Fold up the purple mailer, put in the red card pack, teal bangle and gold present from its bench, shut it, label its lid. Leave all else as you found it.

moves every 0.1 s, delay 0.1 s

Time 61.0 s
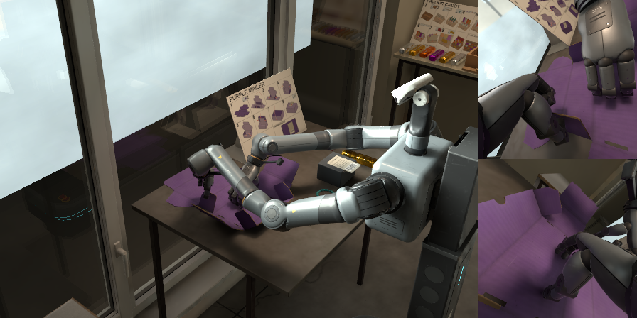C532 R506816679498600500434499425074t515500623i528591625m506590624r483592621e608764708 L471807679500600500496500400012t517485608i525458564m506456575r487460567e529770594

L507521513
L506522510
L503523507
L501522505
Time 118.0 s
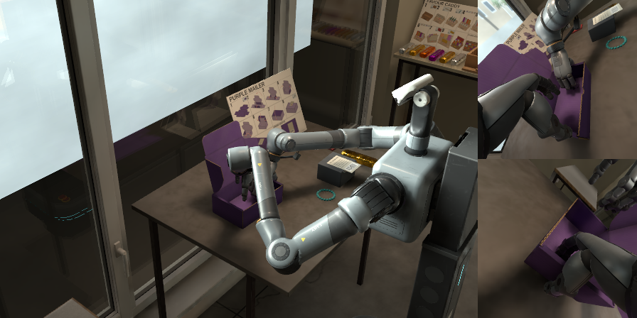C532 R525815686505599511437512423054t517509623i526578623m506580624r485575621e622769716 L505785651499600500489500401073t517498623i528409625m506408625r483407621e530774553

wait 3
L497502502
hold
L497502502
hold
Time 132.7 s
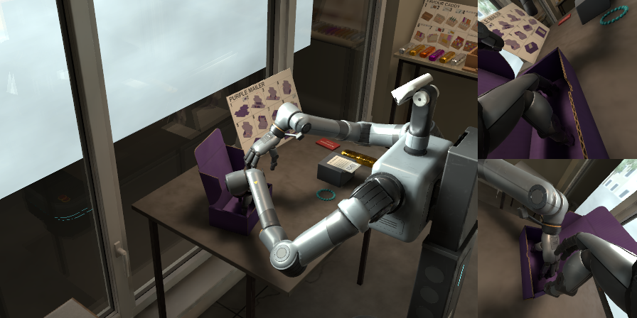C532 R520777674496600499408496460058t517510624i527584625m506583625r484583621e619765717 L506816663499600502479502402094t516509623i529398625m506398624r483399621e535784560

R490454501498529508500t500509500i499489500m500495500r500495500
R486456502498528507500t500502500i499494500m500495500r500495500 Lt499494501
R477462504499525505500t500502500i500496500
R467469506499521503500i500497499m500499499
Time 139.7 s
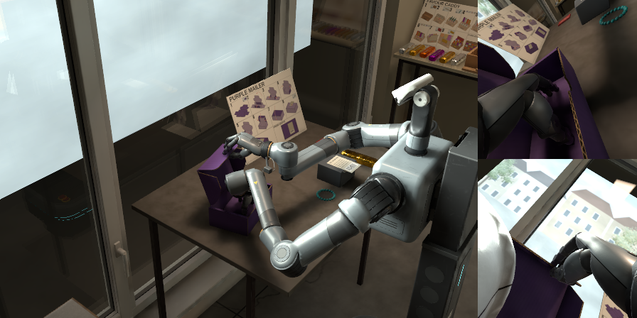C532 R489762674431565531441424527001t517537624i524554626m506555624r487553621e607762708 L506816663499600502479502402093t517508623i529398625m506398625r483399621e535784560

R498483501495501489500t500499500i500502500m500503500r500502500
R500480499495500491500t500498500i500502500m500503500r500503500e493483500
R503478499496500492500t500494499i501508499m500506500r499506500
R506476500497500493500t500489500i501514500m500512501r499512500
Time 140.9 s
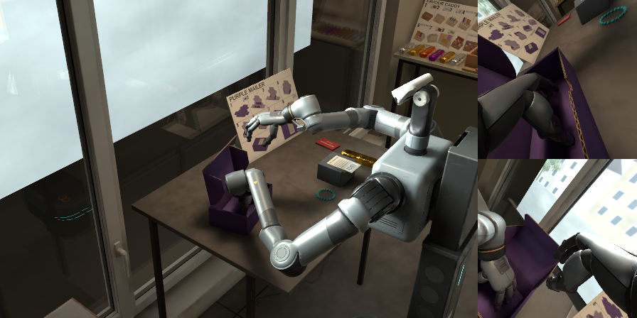C532 R518755684463593505407463505041t517518624i526576625m506575624r485576621e626752725 L506816663499600502479502402094t517508622i529398625m506398624r483399621e535784560

R524514515498488490500
R511508509499493494500
hold
hold
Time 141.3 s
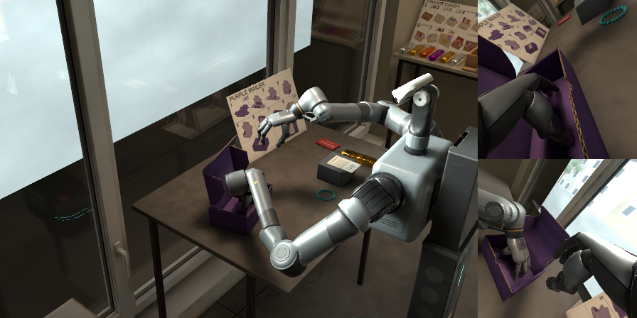C532 R528759688474596498404473490041t517518624i526576625m506575624r485576621e639750730 L506816663499600502479502402094t517508622i529398625m506398624r483399621e535784560

R497504503m500501500 L499517497
R505508513t500494500i501506500m500506500r499506500 L499504497
R514512526t500488500i501511500m500512500r499512500 L499488498
R525515539499501500500t500485500i501514500m500514500r499515500 L499466500
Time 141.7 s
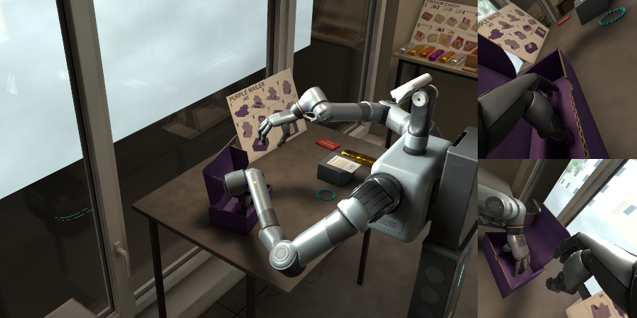C532 R529761692474597498404474490047t517515624i526579625m506579625r485579621e641751731 L506816662501600501479501402090t517505623i529398625m506398625r483399621e535783560

R533516546499502500500 L501447501499499500500t500503500m500500499
R536517547500504500500m500505500 L503449494499494500500t500504500m500496499
R533518546500506499500e547490498 L503461484499487500500t500504500m500496499
R529517542499511499500e542487496 L503474472499477500500
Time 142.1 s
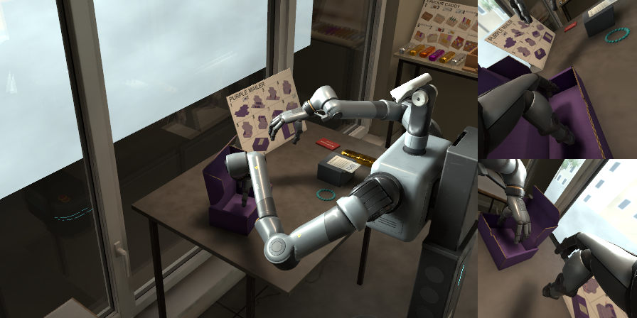C532 R543768711474596498404474495072t517502624i528591625m506591625r483591621e661750732 L506796661500600499485499401092t516507623i529398625m506400625r483399621e530778560

R526515539498517499500e536491494 L505482462499470499500
R526515536497524498500e529496493 L508485458499470499500
R526514535496530498500e521497494 L509485458498475500500e515499465
R524514534496532498500 L505488458498484500500
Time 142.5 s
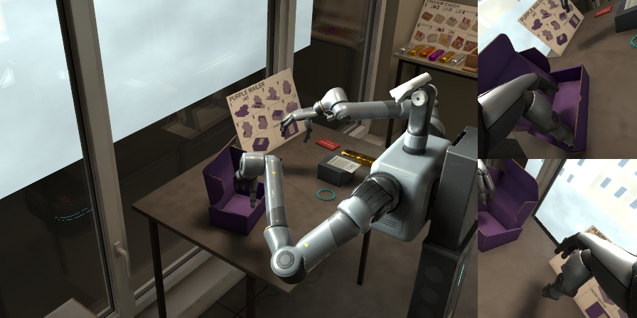C532 R555774728476597502406476523073t517502623i528591625m506591625r483592621e677746730 L509788645501600499526498403093t516508623i529398625m506399625r483399621e535777546

R522514533496533498500 L497490457499492500500
R521513533496534498500 L481493456499496500500
R522513534496535498500 L467498457499497499500
R524514535496536497500 L456501463499498499500
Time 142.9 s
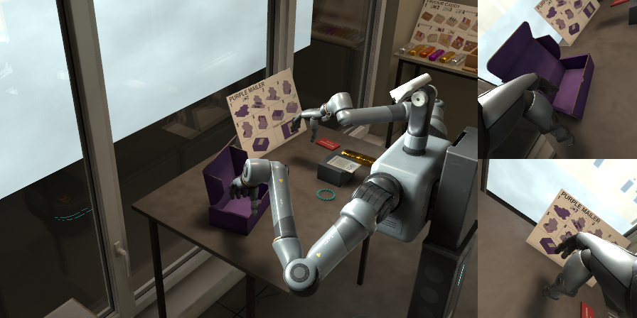C532 R565780743481598506428482567073t517502624i528591625m506591625r483592621e683747728 L505784626501600498538498408093t516508623i529398625m506399625r483399621e542776532

R524515536495536497500 L452502468499498500500
R523514535496534498500 L456502474500498500500
R522513534496533498500e487507503 L463501479500498500500
R522512532496533498500 L474500485500498501500
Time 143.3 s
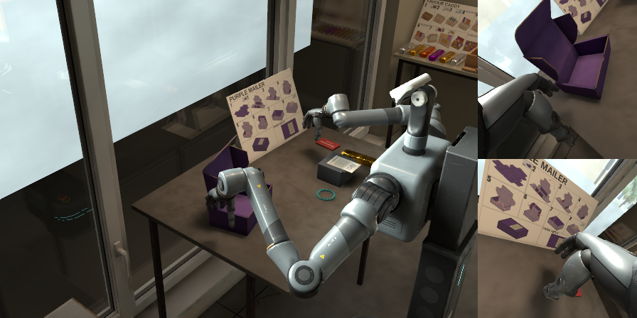C532 R575786758488599508469489595073t517502624i528591625m506591625r483592621e681751728 L486785613502600498541497409093t516508623i529398625m506399625r483399621e543774529

R522511532496533498500 L484500491
R521513532496533497500 L492501496
R521513533496533497500
R521513533496533498500 L500500500
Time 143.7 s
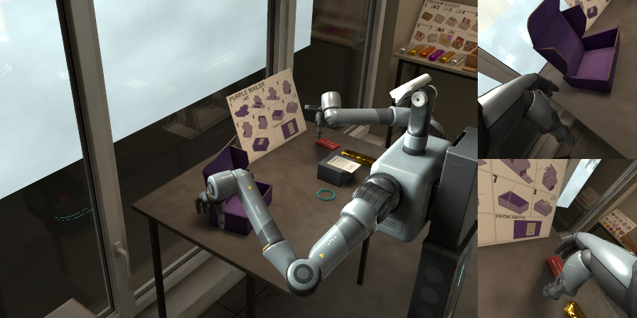C532 R585791772494600506517495598073t517502624i528591625m506591625r483592621e674755729 L479785610502600498542497409093t516508623i529398625m506399625r483399621e542773529

R522513533496532498500
R520511529497529498500
R516509524497525498500e479501502
R511506517498517498500e484500501
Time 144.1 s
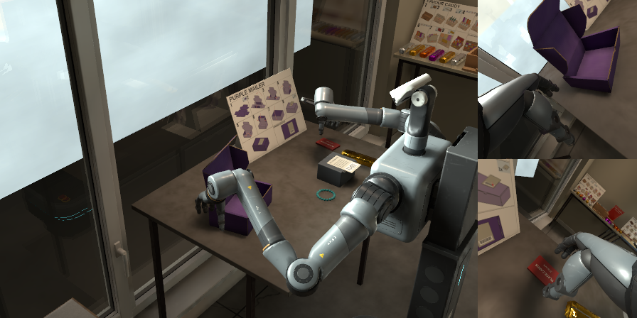C532 R594796785498600501558500581073t517502624i528591625m506591625r483592621e665759730 L480784610501600498542497409093t516508623i529398625m506399625r483399621e542773529

R507503510499510499500e490502500
R503502504500505500500e495501500
hold
hold
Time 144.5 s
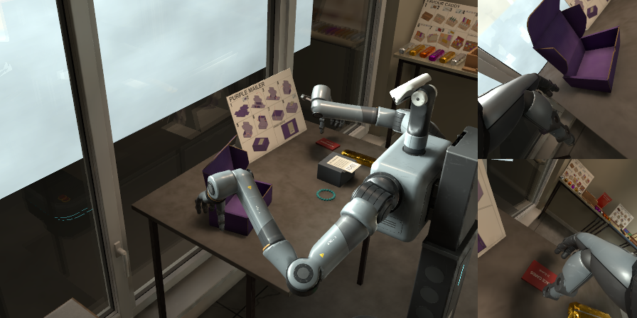C532 R597798789500600500569500572073t517502624i528591625m506591625r483592621e660759730 L480784610501600498542497409093t516508623i529398625m506399625r483399621e542772529

hold
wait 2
R502499500
R503498499
R503498499
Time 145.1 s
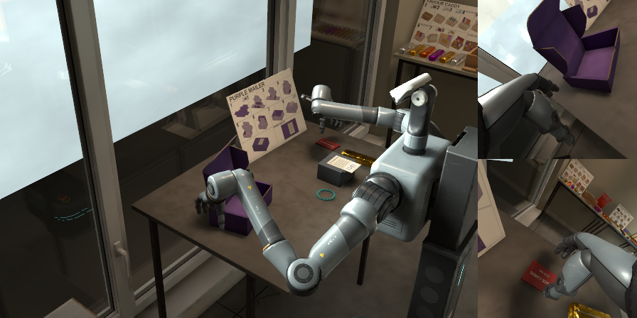C532 R597798789500600500569500572073t517502624i528591625m506591625r483592621e661759730 L480785610502600498542497409093t516508623i529398625m506399625r483399621e542772529

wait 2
R500500500
hold
R499507500
R497520501500499500500
